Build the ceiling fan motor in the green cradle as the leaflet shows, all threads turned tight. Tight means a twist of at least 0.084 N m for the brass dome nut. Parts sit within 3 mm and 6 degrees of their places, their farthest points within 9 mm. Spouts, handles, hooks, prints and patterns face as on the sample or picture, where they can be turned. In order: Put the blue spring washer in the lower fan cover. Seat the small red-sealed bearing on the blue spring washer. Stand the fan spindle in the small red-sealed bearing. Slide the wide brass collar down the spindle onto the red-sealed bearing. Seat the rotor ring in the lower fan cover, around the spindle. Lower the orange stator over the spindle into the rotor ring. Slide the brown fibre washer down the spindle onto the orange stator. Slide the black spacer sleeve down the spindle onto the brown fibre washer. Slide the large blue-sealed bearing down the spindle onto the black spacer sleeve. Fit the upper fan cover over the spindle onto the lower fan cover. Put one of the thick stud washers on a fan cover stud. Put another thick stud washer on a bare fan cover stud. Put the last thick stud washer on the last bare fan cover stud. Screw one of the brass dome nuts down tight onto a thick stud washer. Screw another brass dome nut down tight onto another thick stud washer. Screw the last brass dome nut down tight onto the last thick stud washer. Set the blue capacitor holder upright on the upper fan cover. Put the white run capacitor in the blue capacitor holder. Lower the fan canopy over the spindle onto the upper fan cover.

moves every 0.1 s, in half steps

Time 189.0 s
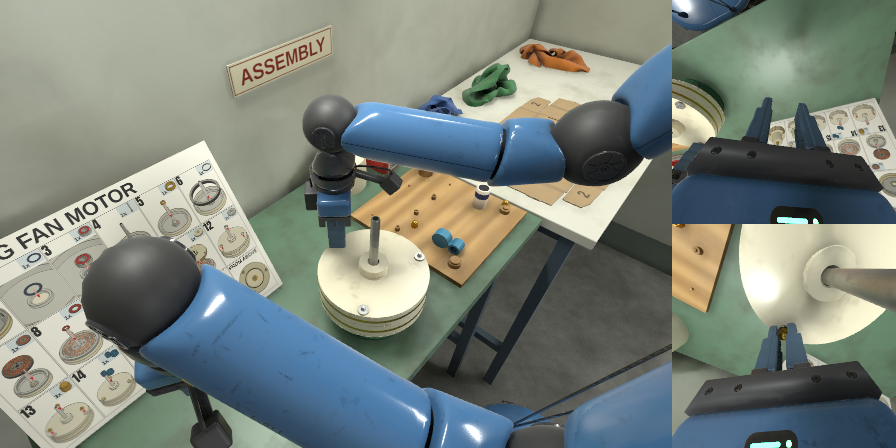C545 R496627365501600501488501401012e573566345 L462613297496599514404500473034e535581261

R497498499501610502500
R497498499501610502500
R498498501501610502500
R498498501501610502500
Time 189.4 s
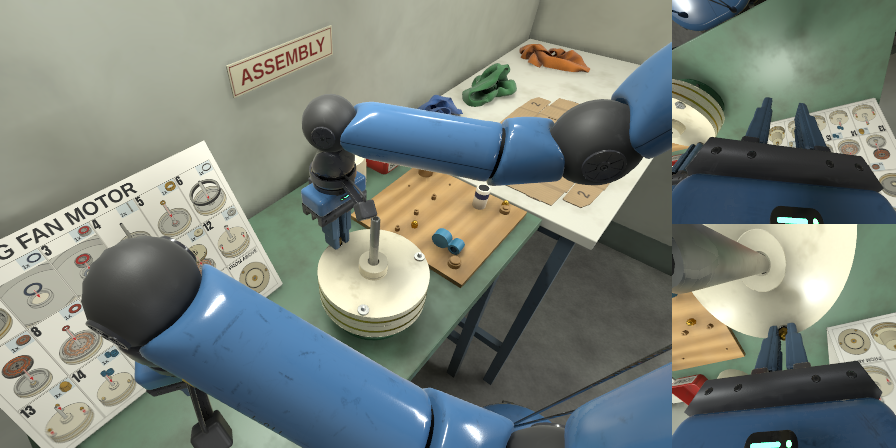C545 R496627365501600500425501434012e573566346 L462613297496599514404500473034e535581261

R498498501501610502500
R500498500503610501500
R500498500503610501500
R500498500501610502500
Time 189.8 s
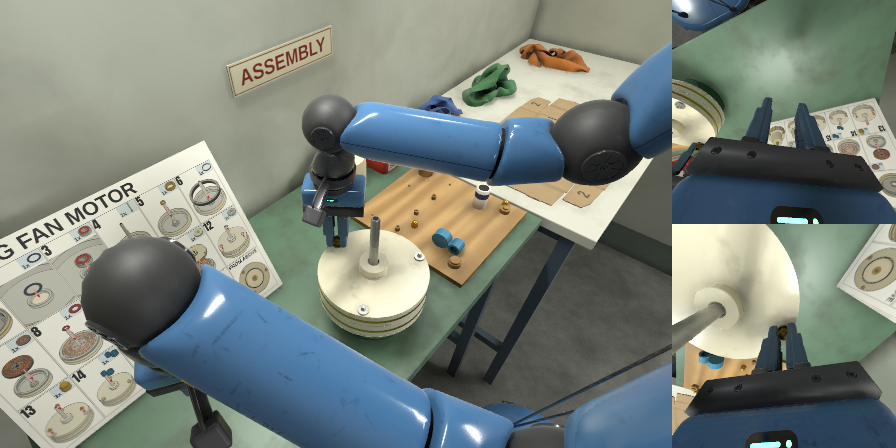C545 R496627365501600500403501523012e573566345 L462613297496599514404500473034e535581261

R500498500501610502500
R500498500503608501500
R500498500503610501500
R500498500501604502500
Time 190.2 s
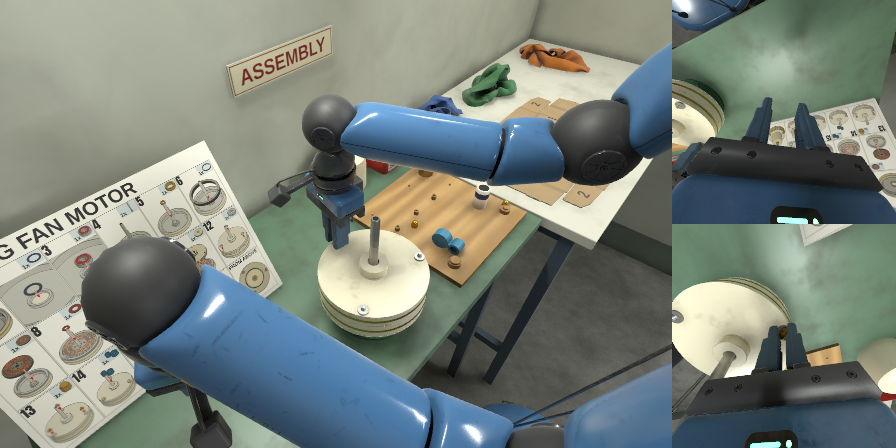C545 R496627365501600501451500587012e573566345 L462613297496599514404500473034e534581261

R500498500501584502500
R500498500501560502500
R500498500500532500500
R500498500500512500500
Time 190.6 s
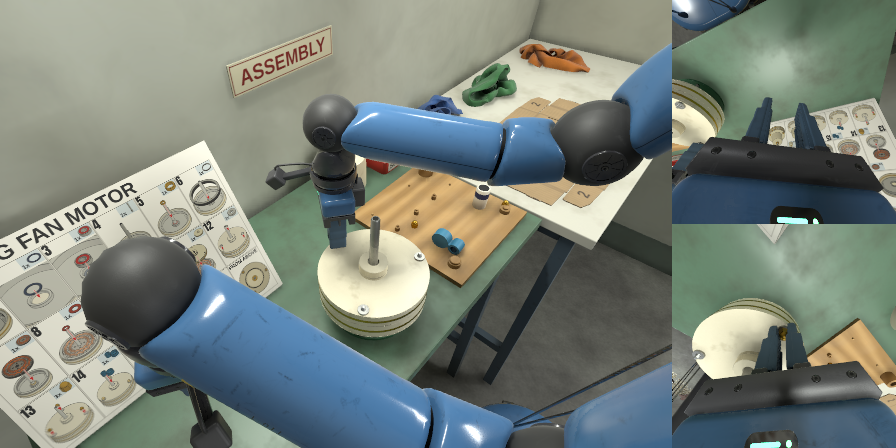C545 R496627365501600500485500599012e573566346 L462613297496599514404500473034e535581261

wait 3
R500498500500502500510
R500498500500502500509
hold
hold
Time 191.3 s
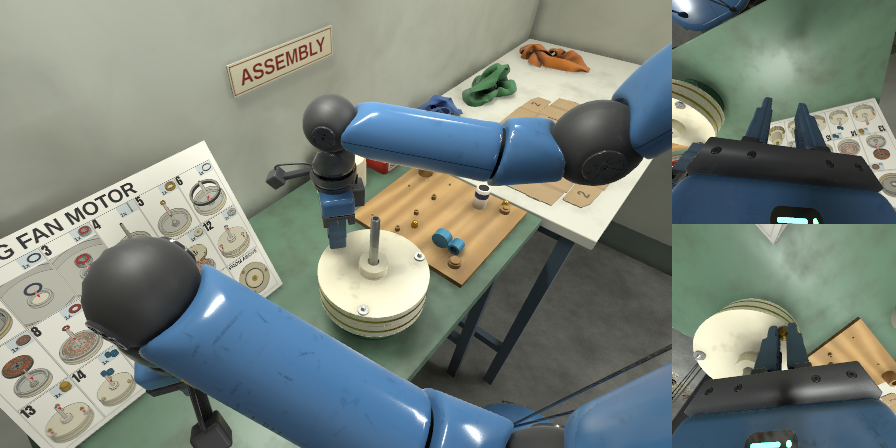C545 R496627365500600500486500599020e573566346 L462613297496599514404500473034e535581261

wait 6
R502500499
hold
hold
R500500500500492500500
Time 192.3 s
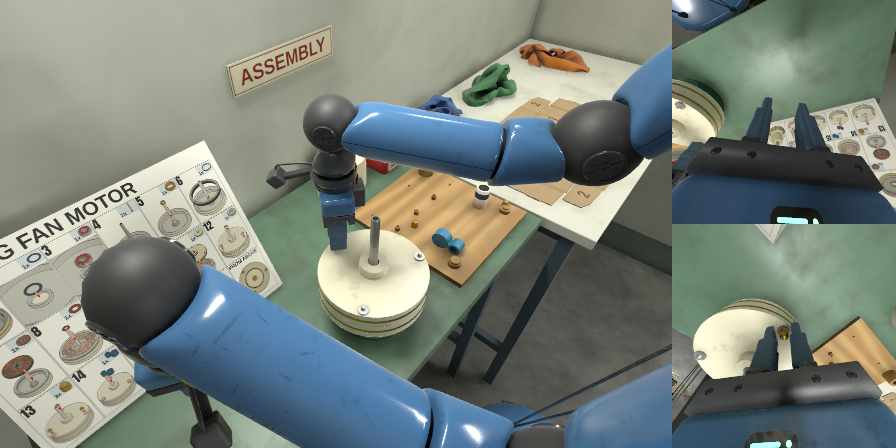C545 R496627365500600500486500599021e573566346 L462613297496599514404500473034e535581261

R500500500500458500500
R500500500500422500500
R500500500500406500500
R500498500500402500500
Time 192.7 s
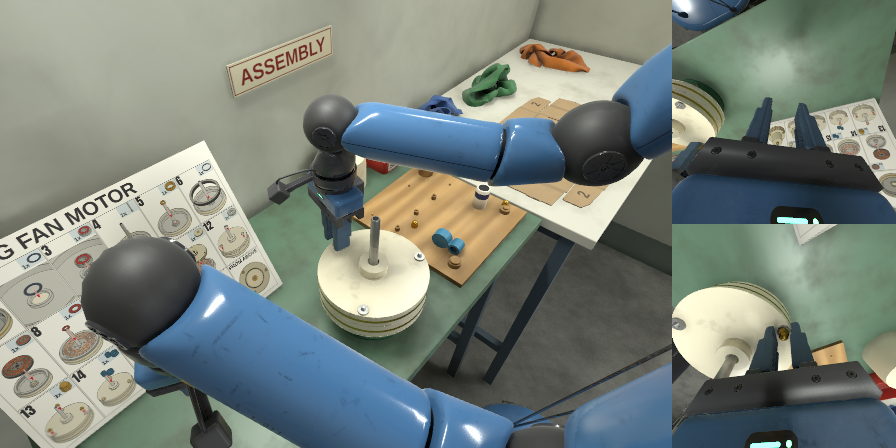C545 R496627365500600501441500581021e573566345 L462613297496599514404500473034e535581261

R502498499499402498500
R502500499499402498500
R500500500500402500500
R500500500500402500500
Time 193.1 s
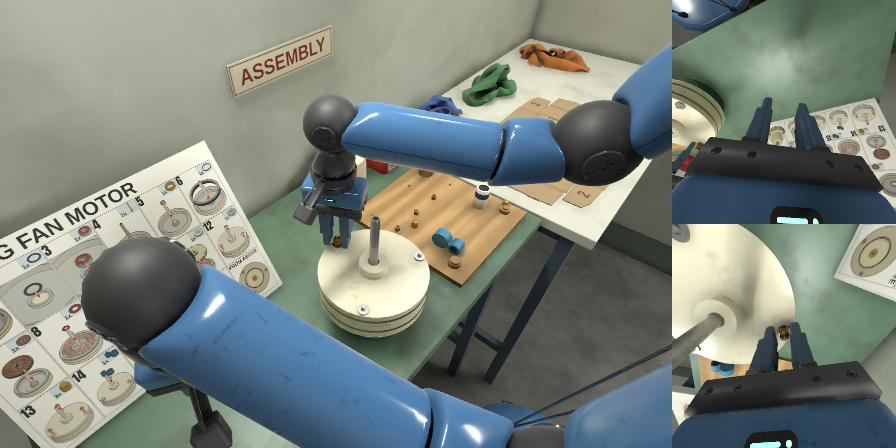C545 R496627365500600501402500519021e573566345 L462613297496599514404500473034e535581261

R500500500500402500500
R500498500499402498500
R500498500499402498500
R500500500500402500500
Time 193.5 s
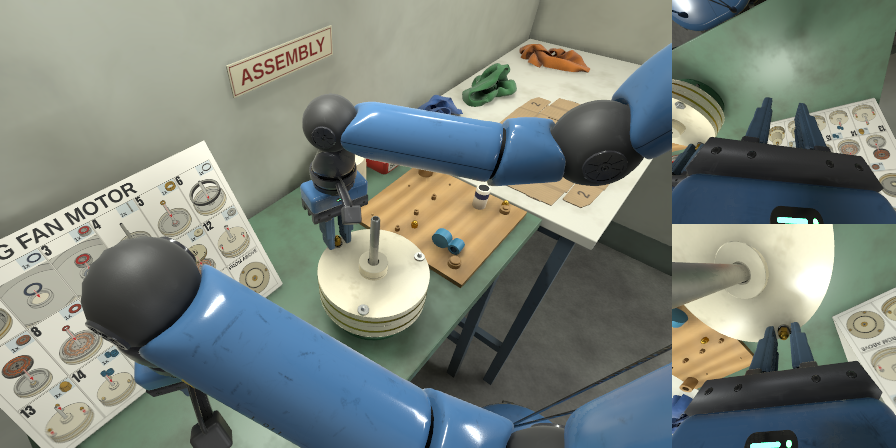C545 R496627365501600501411501455021e573566345 L462613297496599514404500473034e535581261

R500500500500402500500
R500500500499402498500
R500498500499402498500
R502496499500408500500
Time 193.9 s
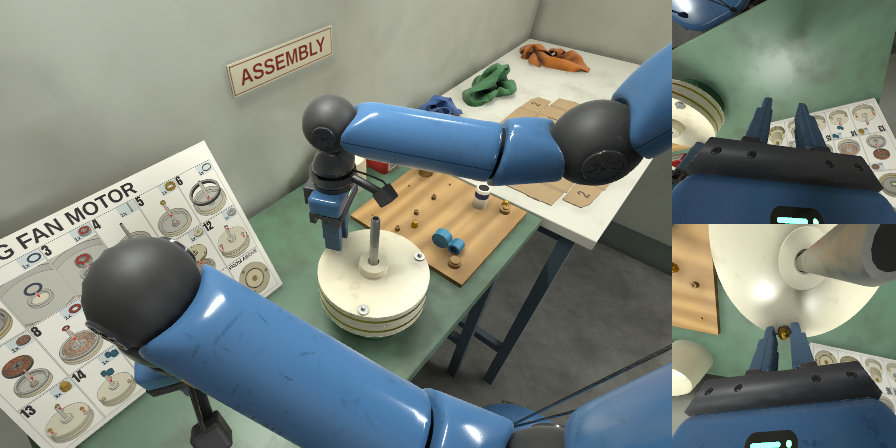C545 R496627365501600501475501403021e573566346 L462613297496599514404500473034e535581261

R502480499500444500500
R503464501500480500500
R509466507499492498500
R522480518501490497504
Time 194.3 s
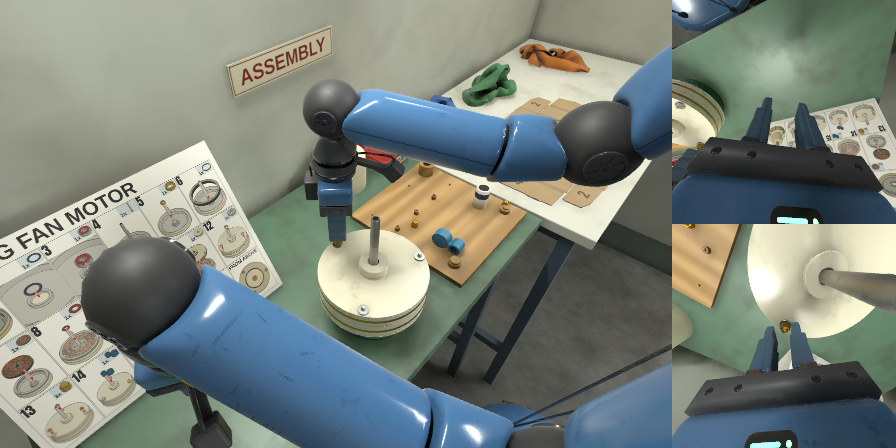C545 R497621366501600501502501400021e574566346 L462613297496599514404500473034e535581261

R542488538500482496500
R559492555500472496500
R570498561500466496500
R574502560500464496500
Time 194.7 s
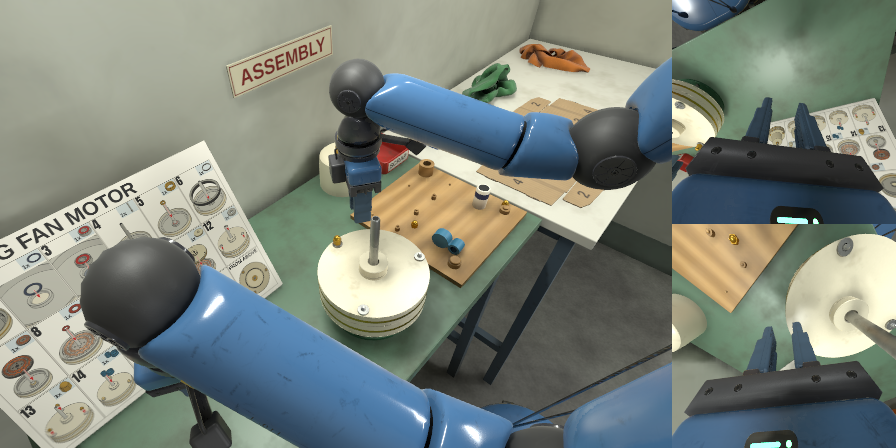C545 R506619375503600501518501402025e581570348 L462613297496599514404500473034e534581261

R575504553500464496500
R576504548500464496500
R578508543501464497500
R581510538502464499500
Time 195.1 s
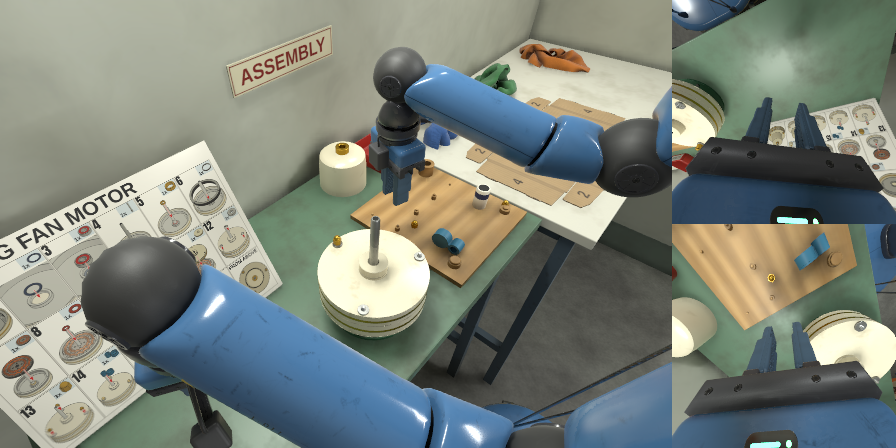C545 R526621387505600503547500412025e593575349 L462613297496599514404500473034e535581261

R584512535500466500500
R585512534498466501500
R588512535499464503500
R588512535499464503500
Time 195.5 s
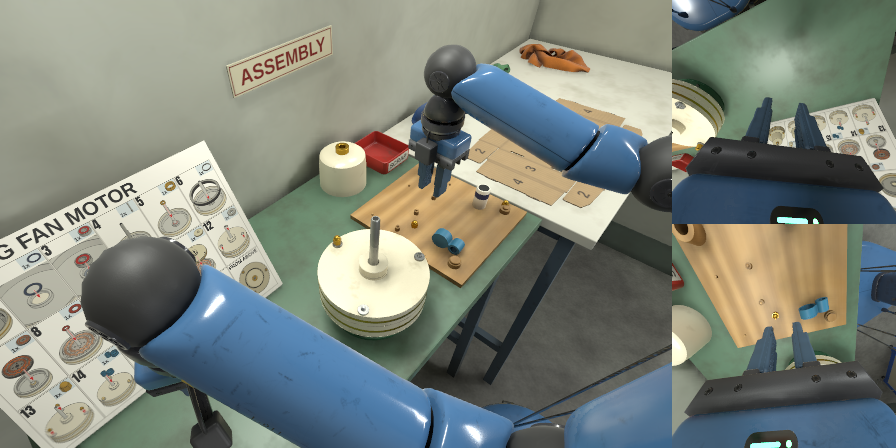C545 R545623395502600503569501428025e606580346 L462613297496599514404500473034e534581261

R588512535500464500500
R584512537500464500500
R579512534498464501500
R576514531497464499500
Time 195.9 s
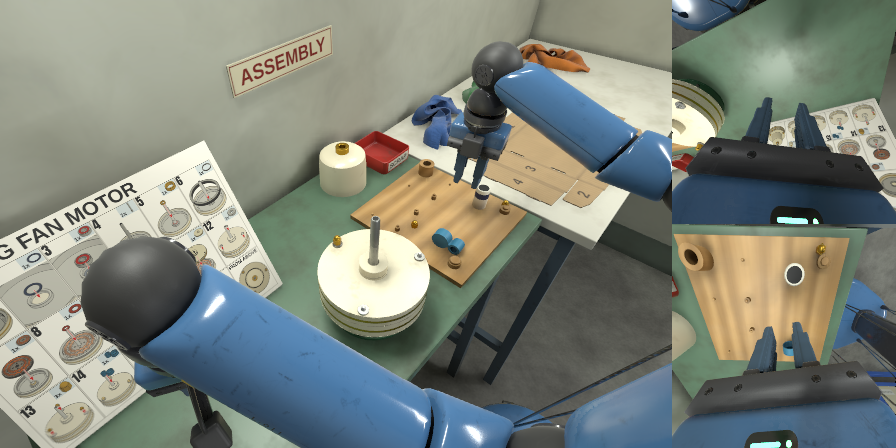C545 R563626403500600502586501449025e615581343 L462613297496599514404500473034e534581261

R571516531499464498500
R568518528500464500500
R565520525500464500500
R562526522499464498500
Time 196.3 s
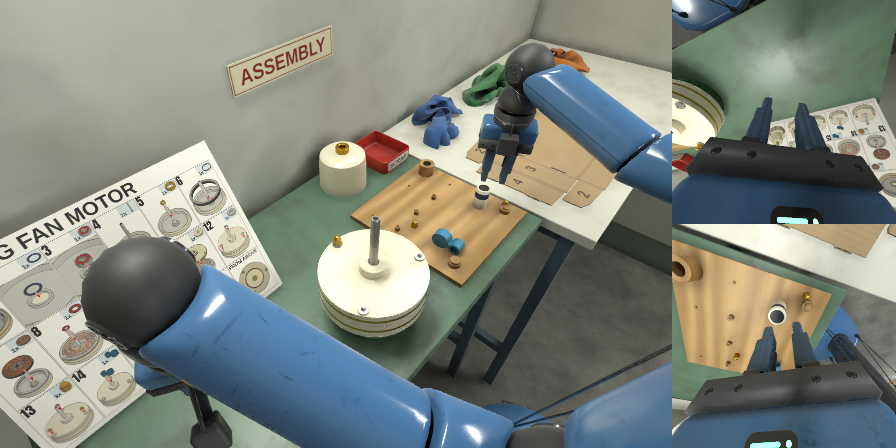C545 R579630409500600501597501474025e619582340 L462613297496599514404500473034e535581261

R559540521497464499500
R552550519498468501500
R534550511500480500500
R515542505
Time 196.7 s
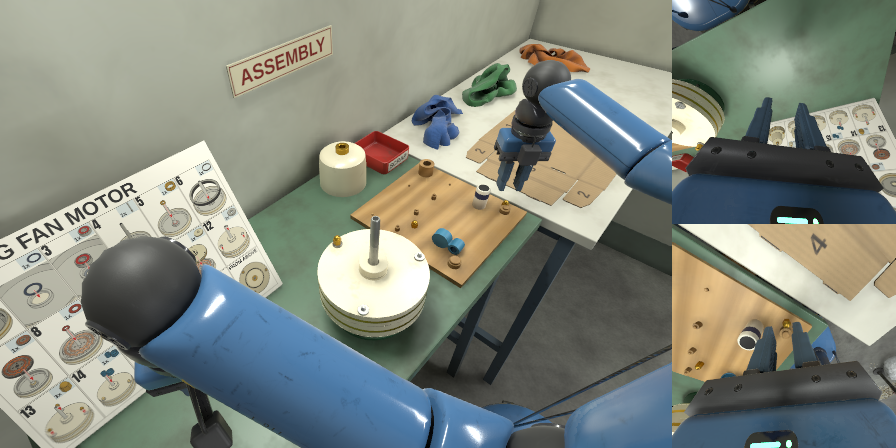C545 R589640413499600499600501496025e621582340 L462613297496599514404500473034e535581261

R503524501502498499500
R500506500
hold
hold
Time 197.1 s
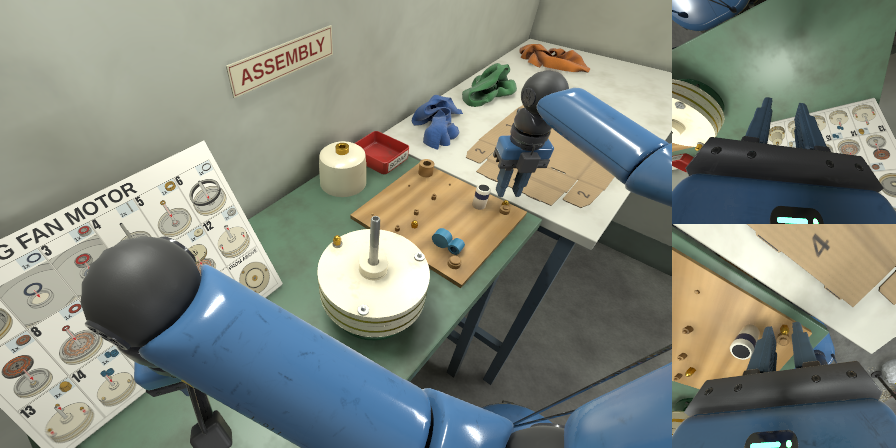C545 R590643413500600500600500497025e621582339 L462613297496599514404500473034e535581261

R500500500
hold
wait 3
R500506500500490500500
R498512501500478500500
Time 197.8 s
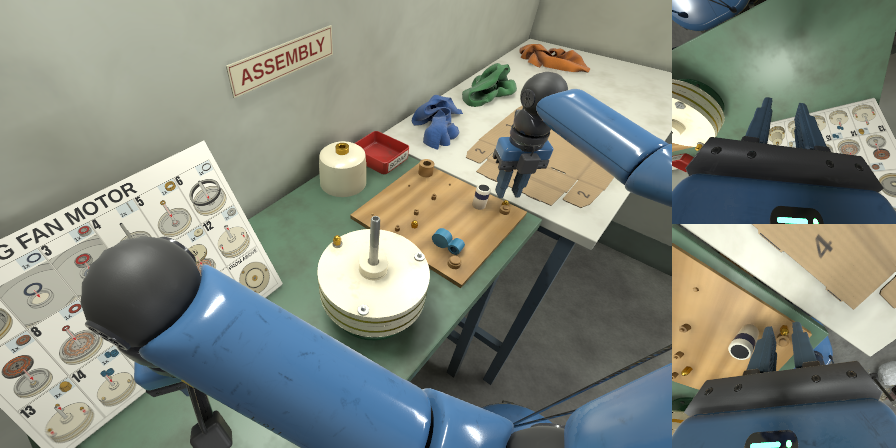C545 R590644413500600500600500503025e621582339 L462613297496599514404500473034e535581261

R496514501500474500500
R496514501500474500500
R497516499500480500500
R498518501500490500500
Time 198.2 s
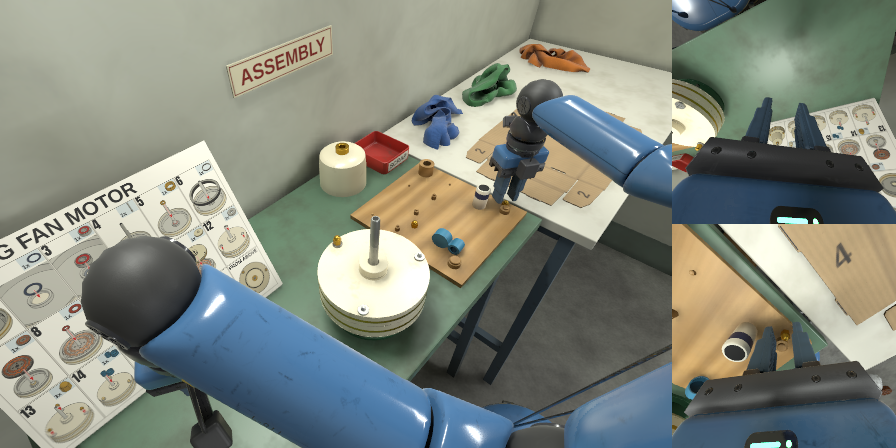C545 R589648413500600500598500520025e620582340 L462613297496599514404500473034e535581261

R500518500500496500500
R500514500
R500508500
R500502500
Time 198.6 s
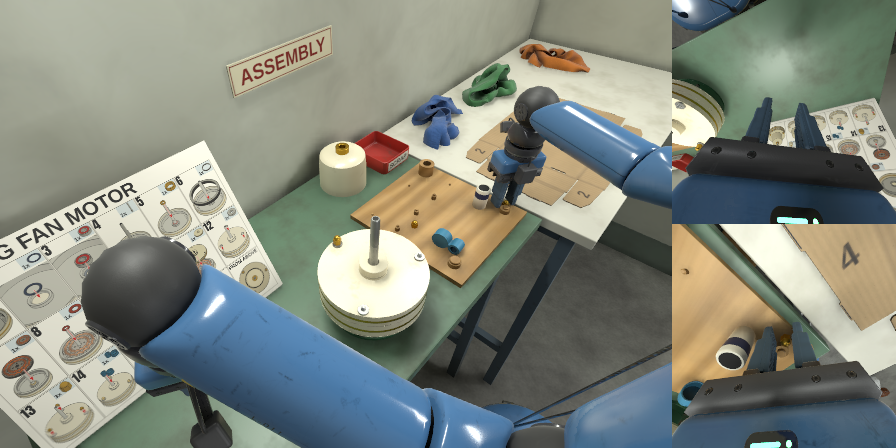C545 R589651413500600500598500520025e620582340 L462613297496599514404500473034e535581261

hold
R500500500500500500475
hold
hold
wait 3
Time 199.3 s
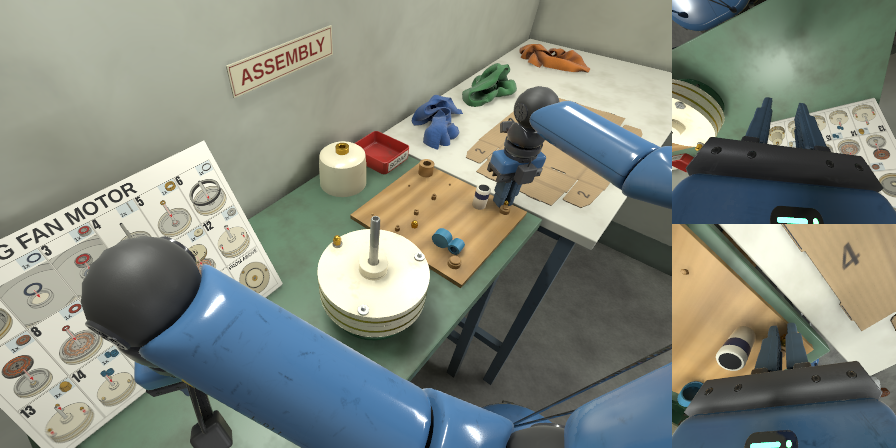C545 R589651413500600500598500520012e620582341 L462613297496599514404500473034e535581261

hold
hold
R498498507500508500500
R495496515500516500500
R494498517500518500500
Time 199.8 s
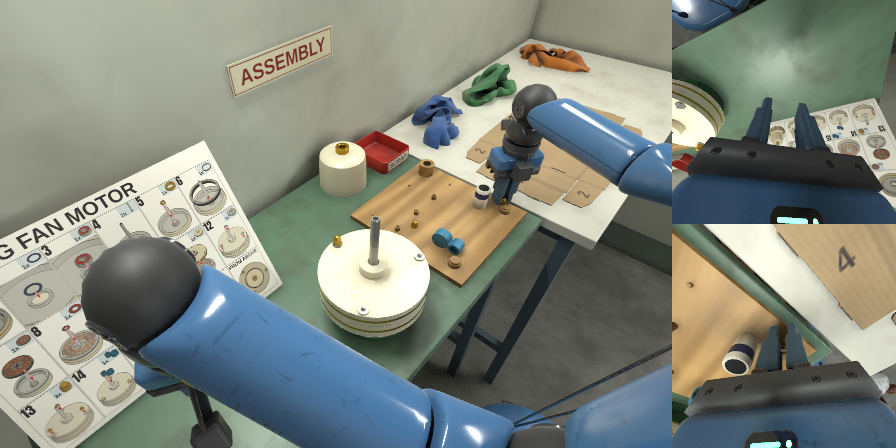C545 R588650415500600500599500513012e620582342 L462613297496599514404500473034e535581261

R495502515500516500500
R497502510500510500500
R499500503500504500511
hold
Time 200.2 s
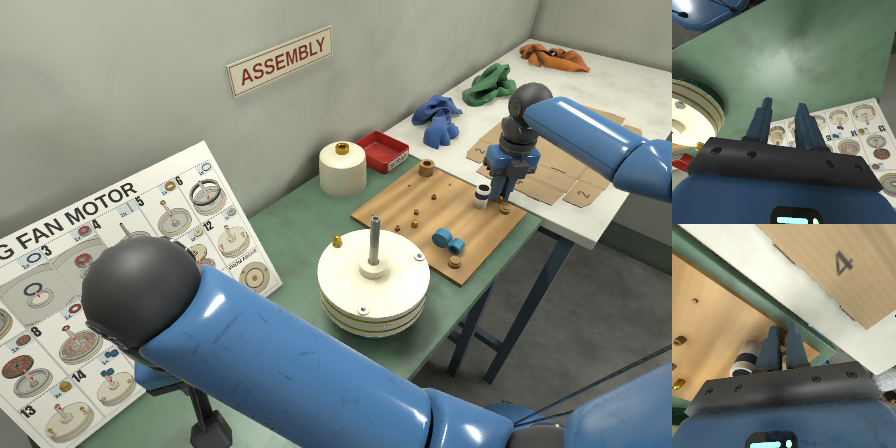C545 R588651417500600500600500506012e619581344 L462613297496599514404500473034e535581261

hold
hold
hold
R501500491
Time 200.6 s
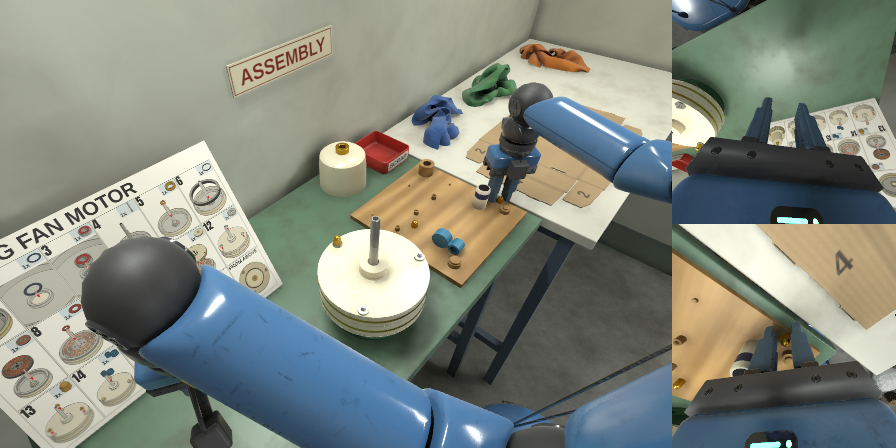C545 R588651417500600500600500507023e619581344 L462613297496599514404500473034e535581261

R502500482
R501500487
R500498496
hold
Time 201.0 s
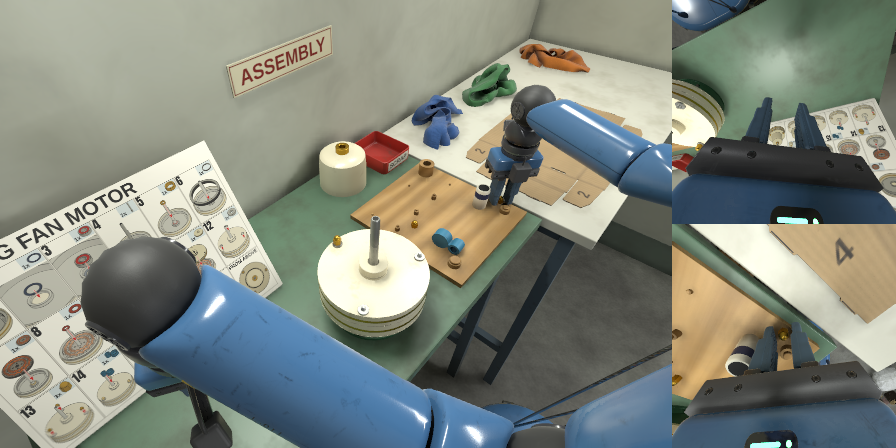C545 R588651415500600500600500507023e619582342 L462613297496599514404500473034e535581261

hold
hold
hold
R500500500500500500477
R498500501
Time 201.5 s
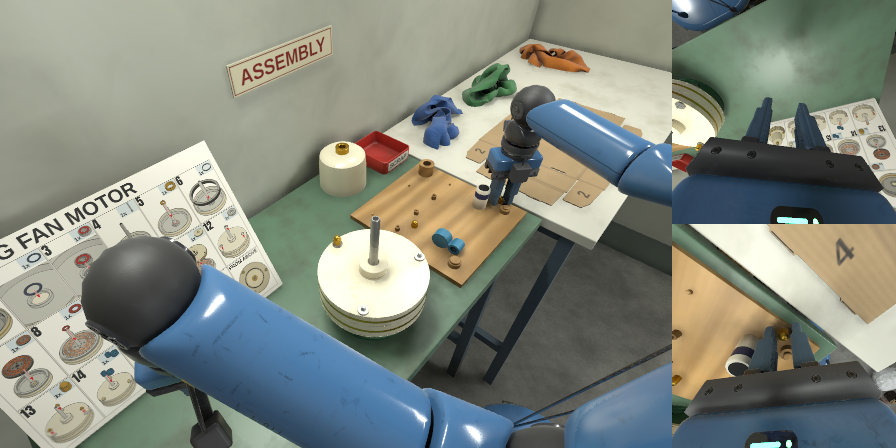C545 R588651415500600500600500507023e619582342 L462613297496599514404500473034e535581261

hold
hold
R500500500
hold
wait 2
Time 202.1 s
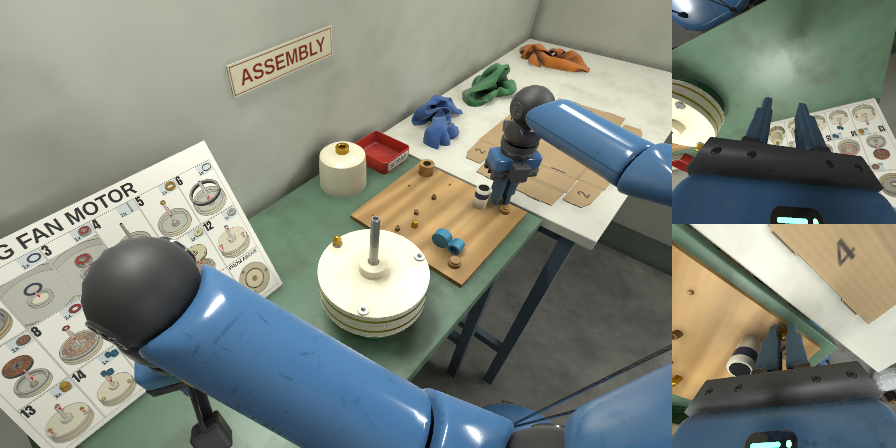C545 R588651415500600500600500507012e619582342 L462613297496599514404500473034e535581261

R502480495
R503462484500498500500
R497452458500492500500
R488448434500490500500
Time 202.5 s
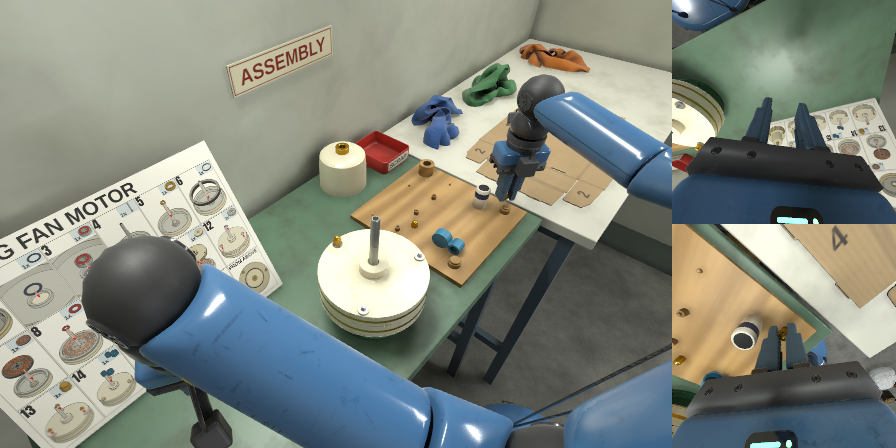C545 R587642409500600500599500510012e621582338 L462613297496599514404500473034e535581261

R472452419500490500500
R455462414500492500500
R443470417498496501500
R436476420498498501500
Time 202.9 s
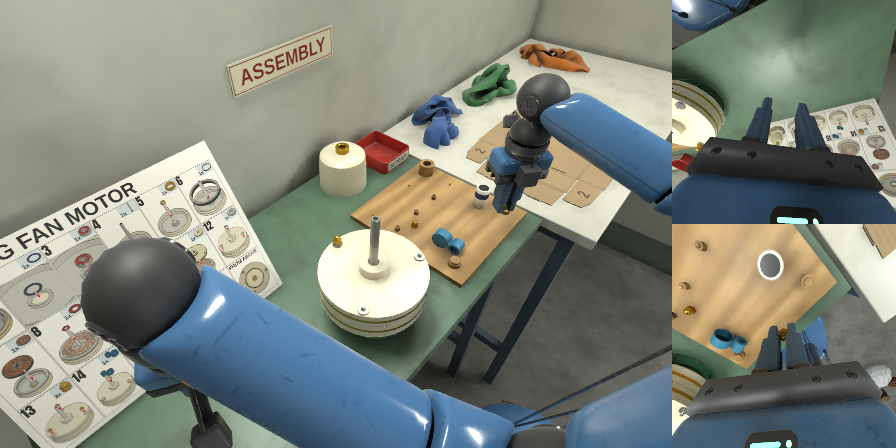C545 R577634390500600501599500515012e627582329 L462613297496599514404500473034e534581261

R432480421498498501500
R431480424498498501500
R430482422498498501500
R429482420
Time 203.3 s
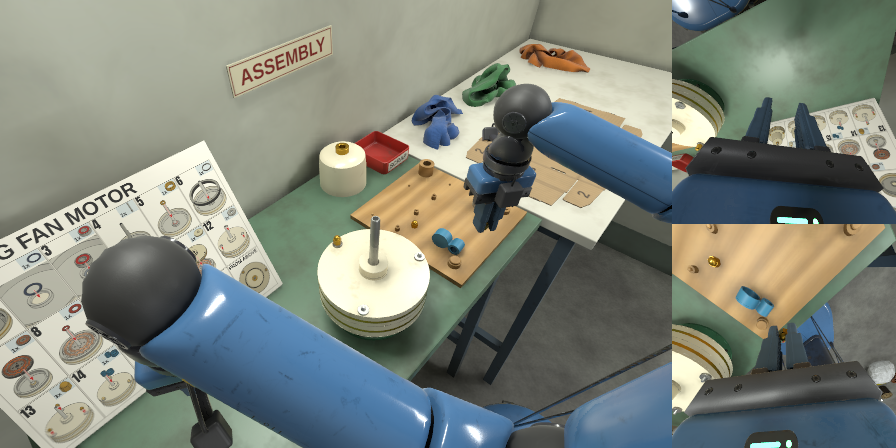C545 R562630373501600501599499517012e628582330 L462613297496599514404500473034e534581261

R431482419498498501500
R432482421
R432482421498498501500
R431480419499496503500
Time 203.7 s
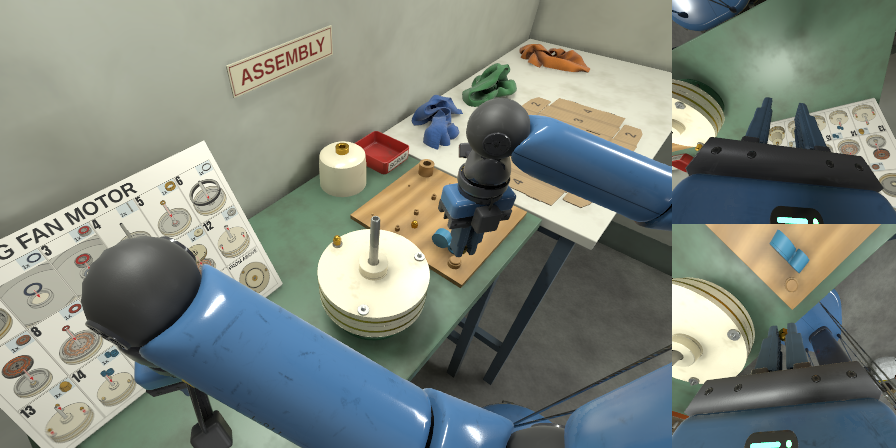C545 R547626356500600501598500519012e623582333 L462613297496599514404500473034e535581261

R425480426498496501500
R419480432500496500500
R414478441500496500500
R409478447498496501500
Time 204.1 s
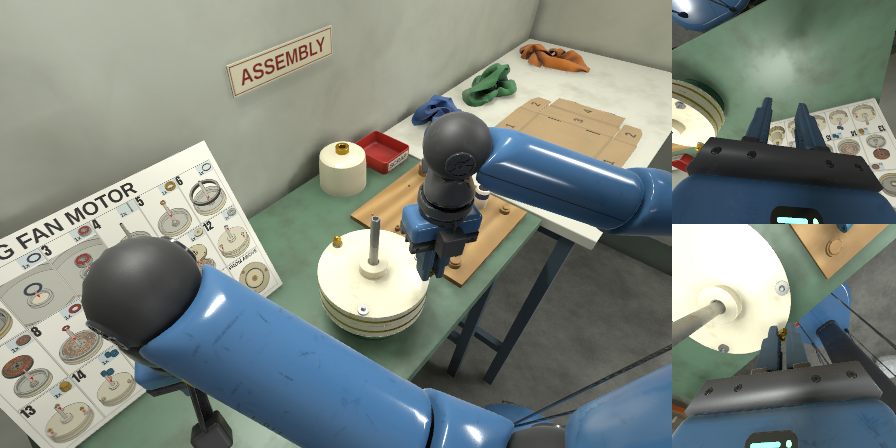C545 R529621342500600501598499522012e609581334 L462613297496599514404500473034e535581261

R405478452
R407480456498496501500
R417484461
R430490469
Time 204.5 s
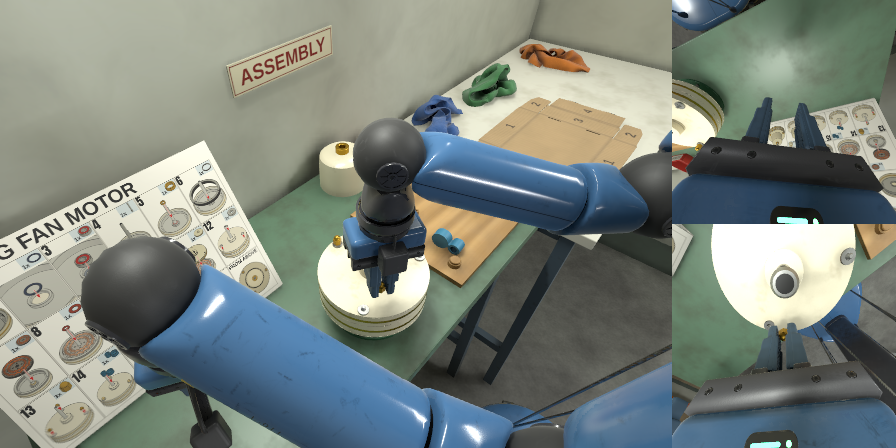C545 R510618332501600500597499524012e590576333 L462613297496599514404500473034e535581261

R457500482501498502500
R482510492
R496510500
hold
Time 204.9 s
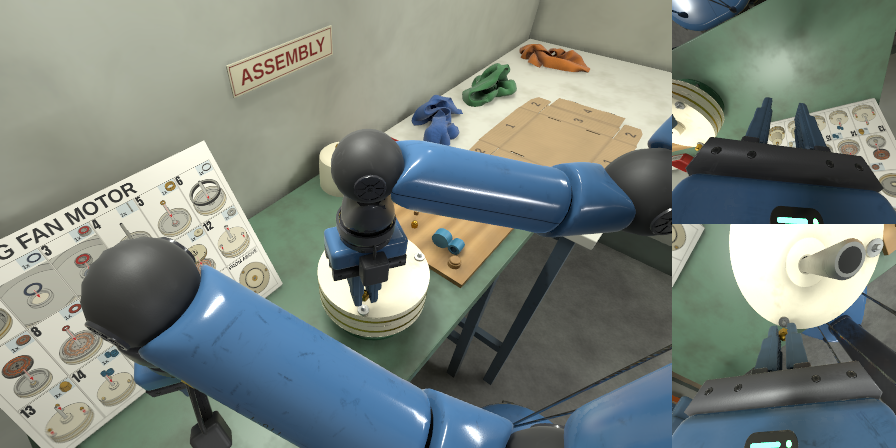C545 R506619331500600500597500525012e585573332 L462613297496599514404500473034e535581261

hold
hold
hold
R499512498
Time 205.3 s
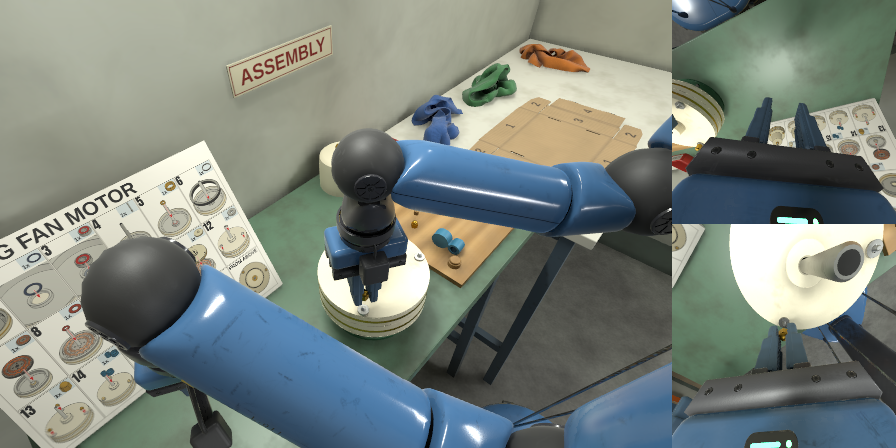C545 R506620331500600500597500525012e585574332 L462613297496599514404500473034e535581261

R501524497
R502528499
R500524500
R500518500
